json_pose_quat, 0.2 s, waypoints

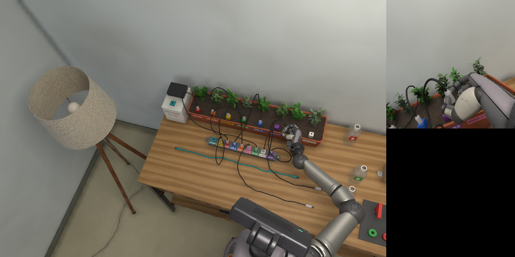R 659 21 1008, 46 82 -33, 87 -49 0, 2, tips 15 29 89, 16 49 91, 5 38 53, -9 36 46. Base. Camera -79 6 2460, 38 27 -89, 33 -93 -15
{"arm": {"position": [0.659, 0.021, 1.008], "rotation": [0.292, -0.704, -0.413, -0.498], "gripper": 0.002, "thumb": [0.015, 0.029, 0.089], "index": [0.016, 0.049, 0.091], "middle": [0.005, 0.038, 0.053], "ring": [-0.009, 0.036, 0.046]}, "base": [0.000, 0.000, 0.000]}

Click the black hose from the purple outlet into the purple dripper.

{"arm": {"position": [0.686, 0.019, 0.973], "rotation": [0.299, -0.697, -0.404, -0.511], "gripper": 0.000, "thumb": [0.017, 0.043, 0.082], "index": [0.018, 0.035, 0.083]}}
